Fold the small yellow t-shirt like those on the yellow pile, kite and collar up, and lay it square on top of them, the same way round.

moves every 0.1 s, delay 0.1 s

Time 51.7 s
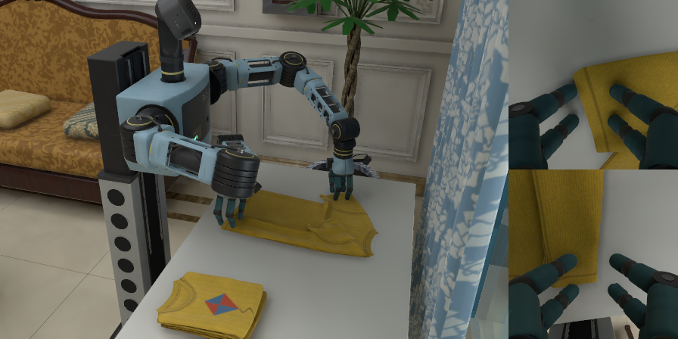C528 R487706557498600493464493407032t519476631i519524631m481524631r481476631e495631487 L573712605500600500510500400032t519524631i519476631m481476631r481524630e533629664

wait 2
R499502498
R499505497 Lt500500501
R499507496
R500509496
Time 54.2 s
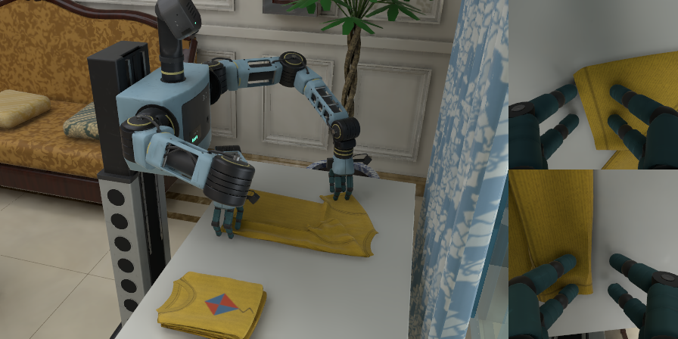C528 R486711551499600494468494406033t518475631i519524631m481524631r481475631e492633482 L573712605500600500510500401032t518524631i519476631m481476631r481524631e533629664

R494501492499497501500
R495501493500497500500r500501500
R496501494
R496501496500498500500t501501500
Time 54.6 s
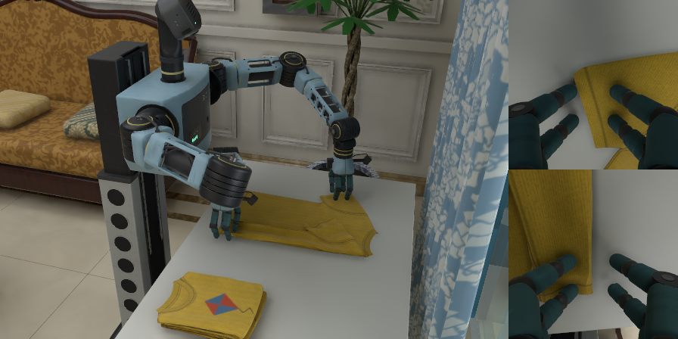C528 R484711549498600494471494404033t518476631i519524631m481524631r481475631e489632480 L573712605500600500510500401032t518524631i519476631m481476631r481524631e533629665

hold
hold
Rr500500499
hold
hold
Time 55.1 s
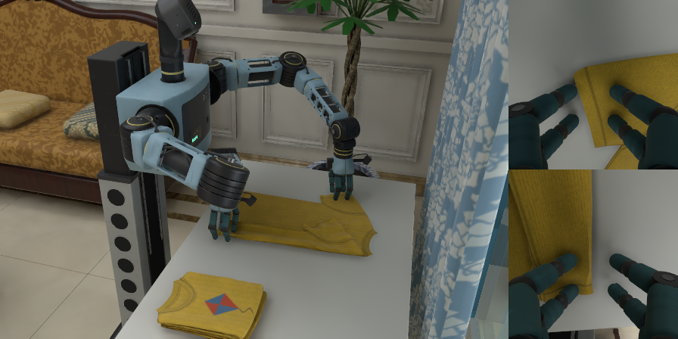C528 R484711548498600494472494404032t519476631i519524631m481524631r481476631e489632479 L573712605500600500510500401032t518524631i519476631m481476631r481524631e533629665

Rt499500500
R499499499
R499495499r500500501
R500491500
R501489501499500500500
R501489502 Lt500500499
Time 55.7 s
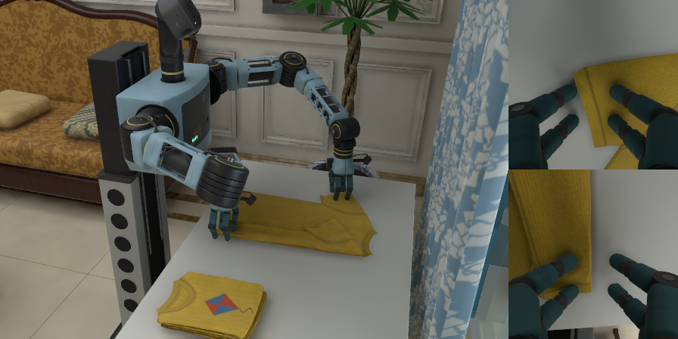C528 R484710548498600494472494404032t518476631i519524631m481524631r481476631e489631479 L573712605500600500510500401032t518524631i519476631m481476631r481524631e533629665

R501490505
R502490509
R504488514501500500500 Lt501501500r500501500
R507486520
